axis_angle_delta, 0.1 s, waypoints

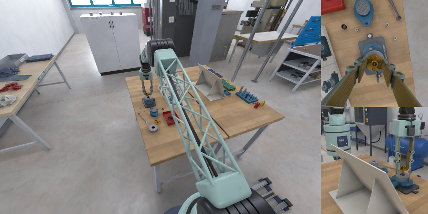R 1080 -48 132, 0 0 -100, 35 94 0, 49. Camera 59 182 858, 70 -25 -66, -34 -94 0

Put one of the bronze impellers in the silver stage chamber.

position: 0.0 0.0 -1.2; rotation: 0.29 -0.69 -0.67 0.3; gripper: 4.0
